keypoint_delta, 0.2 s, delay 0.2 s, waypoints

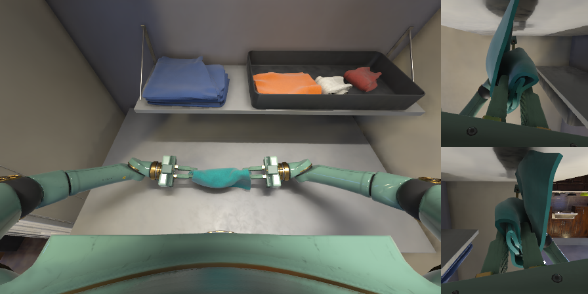R 98 570 260, -99 17 3, 1 23 -97, 16. L -102 567 259, 99 17 0, 3 -21 98, 16. Base. Head 0 56. Camera 675, 0 83 56, 100 0 0

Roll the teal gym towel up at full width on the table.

R498504476505527496503510504 L500504477496526493498509503 B500500500 E501500
